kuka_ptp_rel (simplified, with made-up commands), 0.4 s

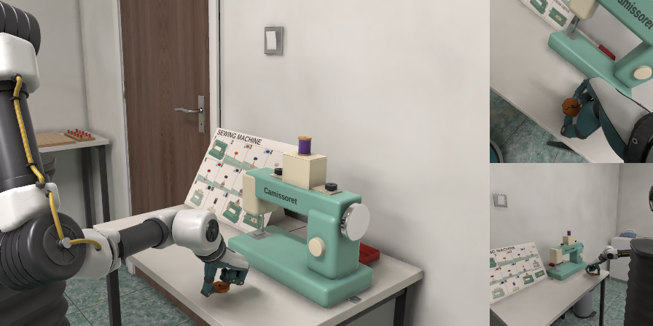R joints -17 25 101 19 -45 21, 364 -352 25, 3 14 -99, 98 -19 1, 22, tips 17 21 107, 17 72 108, 7 44 63, -10 42 57, -22 41 51. Torso joints 400. Base. Camera -429 -879 559, 84 49 -24, 51 -86 1

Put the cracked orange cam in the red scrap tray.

PTP_REL {A1 3.18, A2 8.51, A3 9.52, A4 2.39, A5 -12.19, A6 7.87}
GRIP(7.1)
SET_index({index_x 0.9, index_y 0.2, index_z 0.2})
SET_middle({middle_x 0.0, middle_y 0.1, middle_z 2.4})
SET_little({little_x -0.4, little_y 0.0, little_z 1.2})
